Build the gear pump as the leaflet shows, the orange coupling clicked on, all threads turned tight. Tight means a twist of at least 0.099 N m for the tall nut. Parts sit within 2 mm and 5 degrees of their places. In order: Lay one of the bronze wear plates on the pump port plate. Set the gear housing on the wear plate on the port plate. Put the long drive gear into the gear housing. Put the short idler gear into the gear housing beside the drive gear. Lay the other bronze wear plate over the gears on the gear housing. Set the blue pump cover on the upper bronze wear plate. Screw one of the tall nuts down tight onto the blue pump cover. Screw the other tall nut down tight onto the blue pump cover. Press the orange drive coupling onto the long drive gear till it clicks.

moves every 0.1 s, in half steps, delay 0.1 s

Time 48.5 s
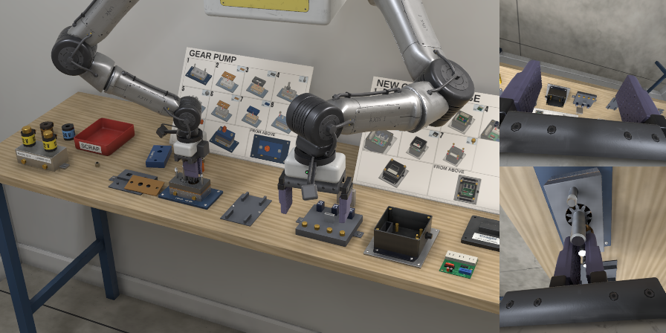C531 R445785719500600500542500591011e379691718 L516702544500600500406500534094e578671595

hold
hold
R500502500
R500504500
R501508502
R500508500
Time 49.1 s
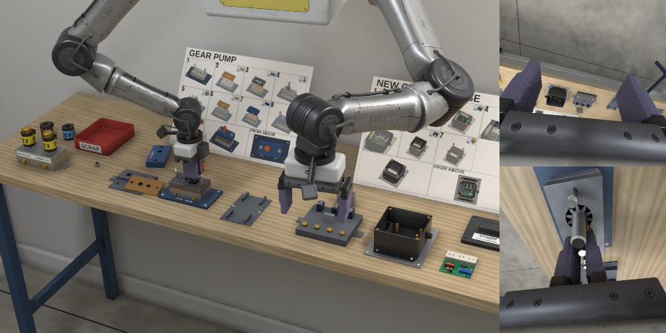C531 R445786719500600500542500591011e379691717 L516702544500600500406500534094e578671595

R500510500
R500510500
R500508500
R502508499
R500510500
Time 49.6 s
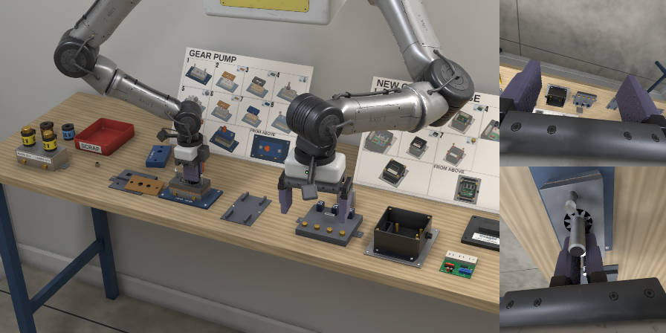C531 R445788719500600500542500591011e380692717 L516702544500600500406500534094e578671595

R500510500
R500508500
R500508500
hold
R500502500
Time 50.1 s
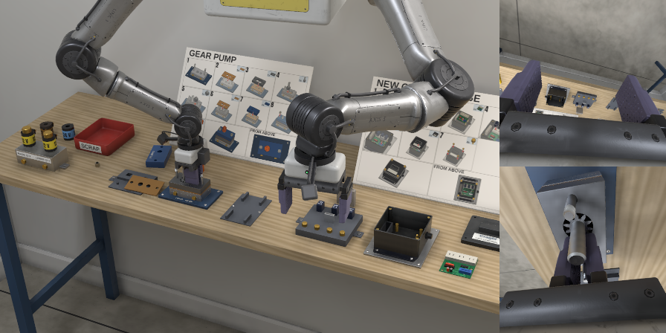C531 R445790719500600500542500591011e381693717 L516702544500600500406500534094e578671595

R500500500
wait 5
R500500500500502500510
hold
hold
hold
hold
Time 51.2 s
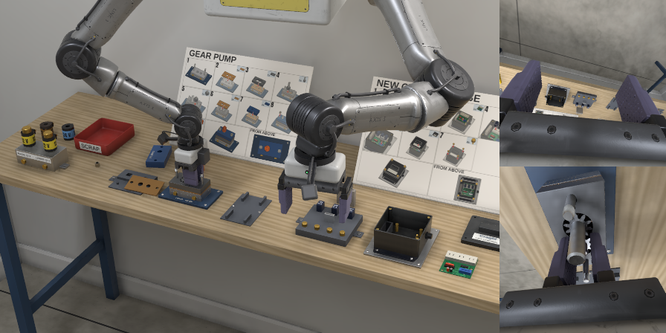C531 R445790719500600500543500590021e381693717 L516702544500600500406500534094e578671595

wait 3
R500480500498500501540
R500458500498502501540
R494436502500510500540
R488428502500524500540
R477446506497546503539
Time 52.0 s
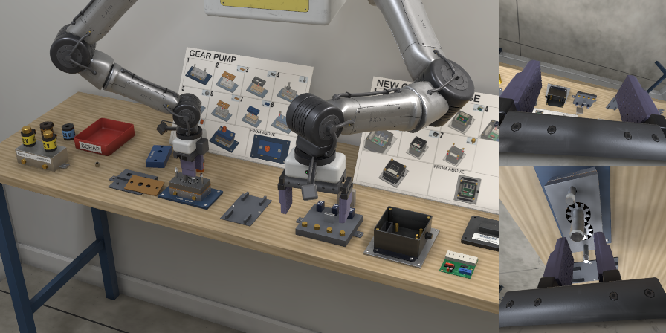C531 R445781719500600500547500588033e378690719 L516702544500600500406500534094e578671595

R469472509495566504500
R465488510495578504500
R463492509498580505500
R462496512498578505500
R464498513498578505500
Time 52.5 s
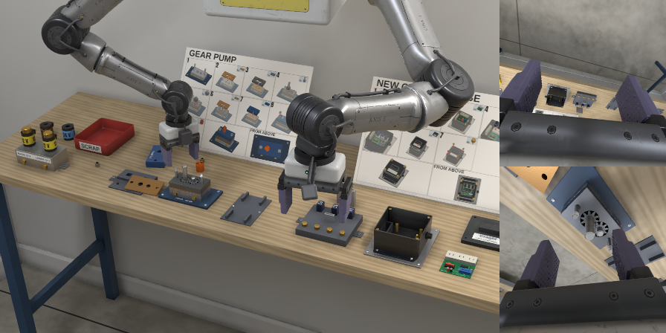C531 R436774721495600498589505545068e372682730 L516702544500600500406500534094e579671595

R462500513498578507500
R464500511500578506500
R464502511500578506500
R464502513502578506500
R464504513502578506500
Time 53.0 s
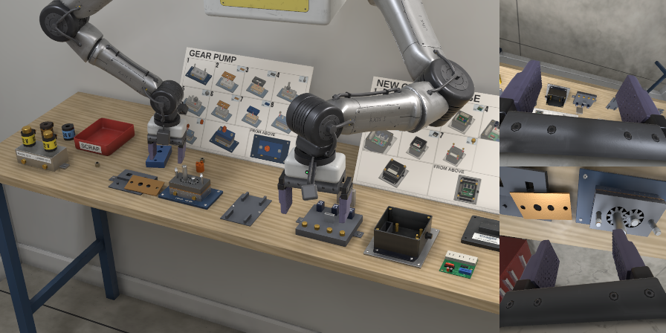C531 R427775724490599502597510477068e371676738 L516702544500600500406500534094e579671595

R464504513502578506500
R466506512504578505500
R466508512505578502500
R466510512505578502500
R467512514505578502500
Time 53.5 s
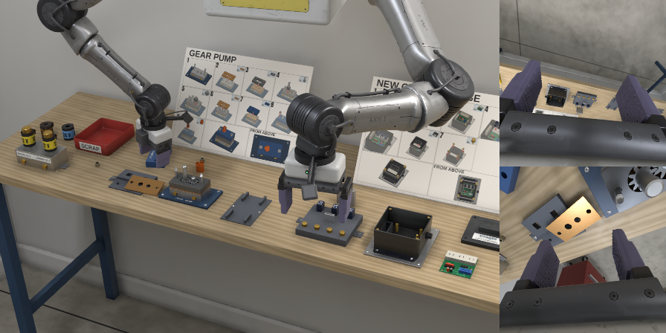C531 R418776728492599513558515420068e369672742 L516702544500600500406500534094e579671595

R467516514505578502500
R466518512507578502500
R468524511506578500500
R468532511506576500500
R472552510504566499500
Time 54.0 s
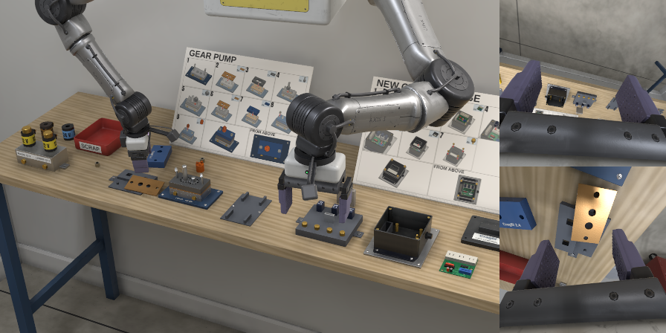C531 R409781731503598521492521402068e368668745 L516702544500600500406500534094e579671595

R479566505504552499500
R491566503502530499500
R498552501
R500530500
R500510500500500500500
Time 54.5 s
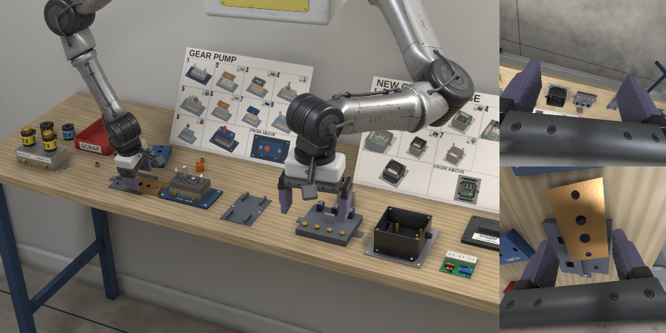C531 R406796732510597521463523410068e373676744 L516702544500600500406500534094e579671595

hold
R500500500
R500502500501498502500
R500504500503496508500
R502508499503494514500
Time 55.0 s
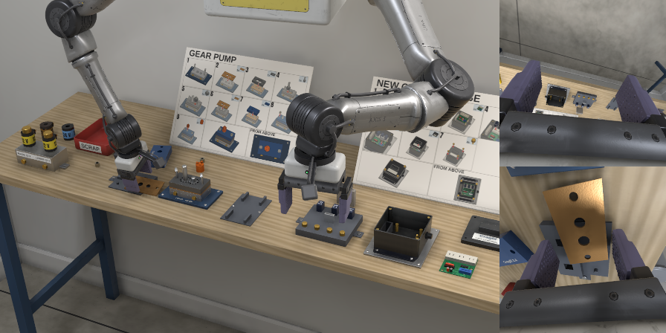C531 R405796732509597521463523410068e374677744 L516702544500600500406500534094e578671595

R502510499502494512500
R501512502
R499512503
R501512504
hold
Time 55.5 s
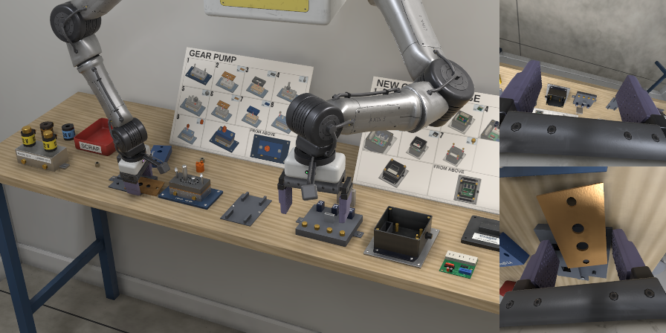C531 R406799732502597523464522409068e376681744 L516702544500600500406500534094e578671595

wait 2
R499502503500500500460
R499502503500500500460
R499502503503500501460
R499502503503500501500
hold
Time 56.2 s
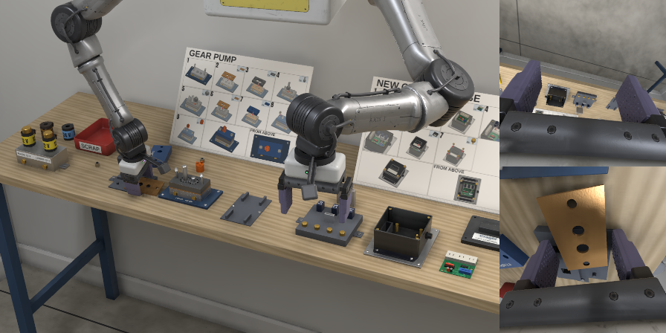C531 R406800732502598522464521409063e377681744 L516702544500600500406500534094e579671595

R502502506502500499460
R502502506502500499490
R501502504502500499490
R501502504500500500490
hold
hold
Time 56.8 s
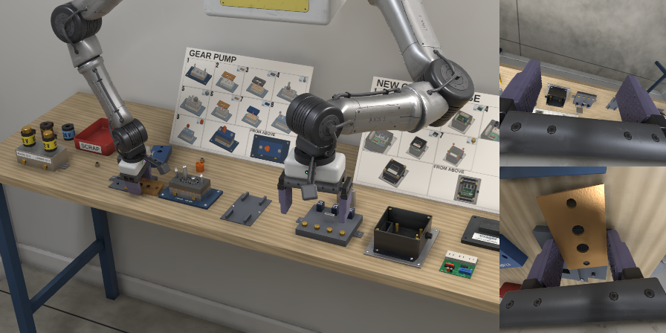C531 R406800732502598522464521409056e377681744 L516702544500600500406500534094e578671595

R501502504502500499500
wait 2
R501482504
R503460503
R506432498498500501500
R516414492496502501500
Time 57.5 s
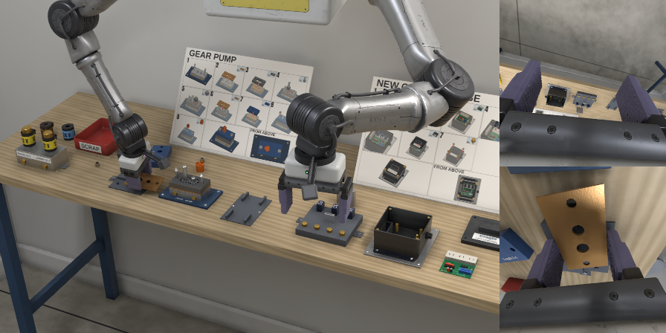C531 R406794733502597522464522409056e375678745 L516702544500600500406500534094e579671595

R541402485492504501500
R567404480487506500500
R596426470484508502500
R611454465480510503500e524530515
R613486464479510501500
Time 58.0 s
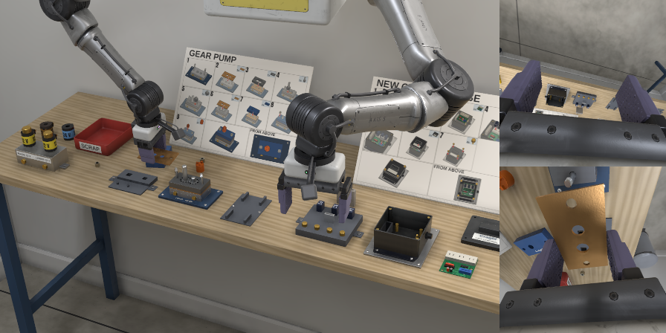C531 R421773728501599512460512409056e370668749 L516702544500600500406500534094e579670595

R595510468482508502500
R561528480488504502500
R533534490494502500500
R509522497
R502508499
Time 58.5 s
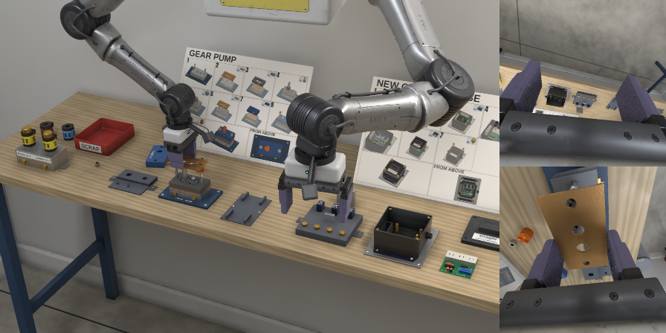C531 R439777722500600501455501411056e381681752 L516702544500600500406500534094e579670595

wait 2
R500500500
R500502500
R500506500
R498508501
R500510500
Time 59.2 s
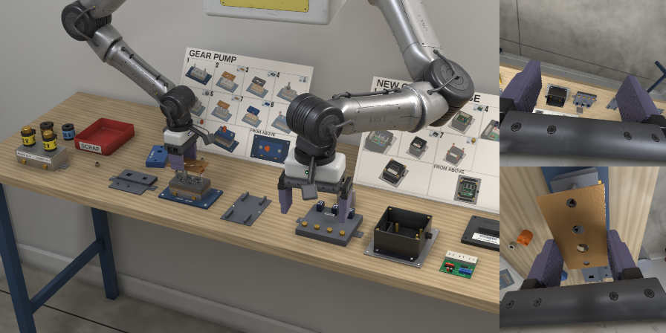C531 R439778722500600501455501410056e382682752 L516702544500600500406500534094e578671595

R500510500
R502510499
R500510500
R500510500
R501510502
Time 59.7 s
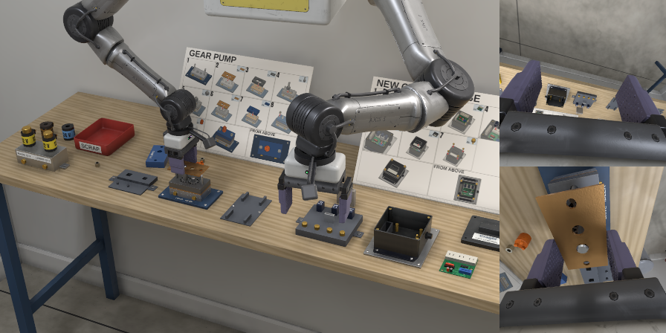C531 R439781722500600501455501410056e383684752 L516702544500600500406500534094e578671595

R499510503
R498510501
R500510500
R500510500
R500510500
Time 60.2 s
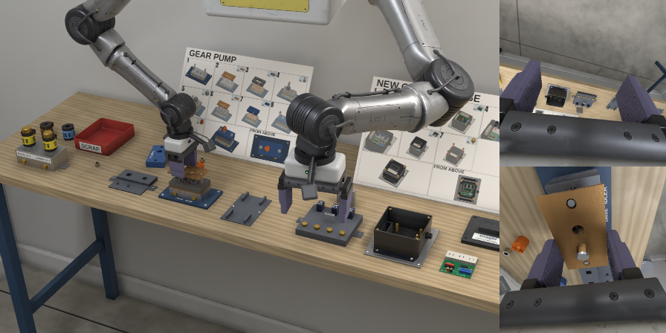C531 R439784722500600501455501410056e384685751 L516702544500600500406500534094e578670595

R500510500
R500510500
R500510500
R500510500
R500510500
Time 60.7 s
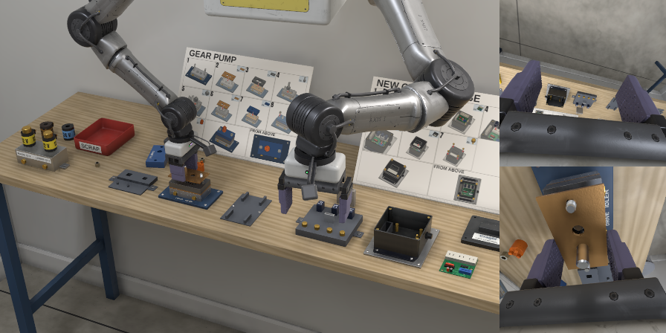C531 R439786722500600501455501411056e385686751 L516702544500600500406500534094e578671595

R500510500
R500510500
R500510500
R500510500
R500510500
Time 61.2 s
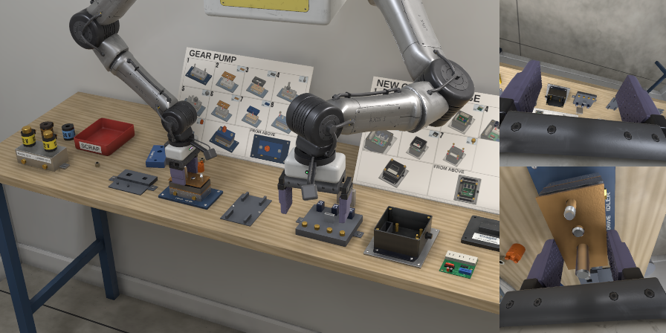C531 R439789722500600501455501411056e386688751 L516702544500600500406500534094e578671595

hold
R500500500
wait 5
R500500500500500500510
hold
hold
hold
